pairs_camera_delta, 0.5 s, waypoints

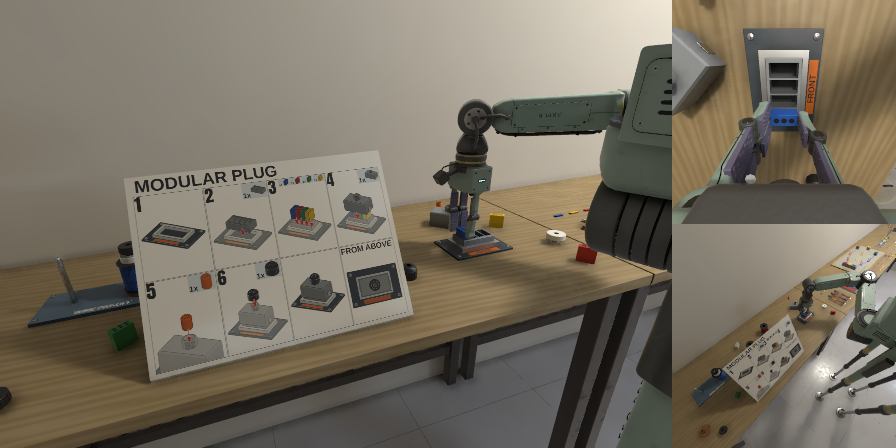R 299 6 816, 5 92 38, 30 35 -89, 33. Base. Camera 390, -5 -92 -38

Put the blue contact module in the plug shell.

position x=+0 y=+5 z=+2 rotation rx=+0.2 ry=-0.1 rz=+0.1 grip=+10 | base forward=+0 left=+0 turn_left=+0.0
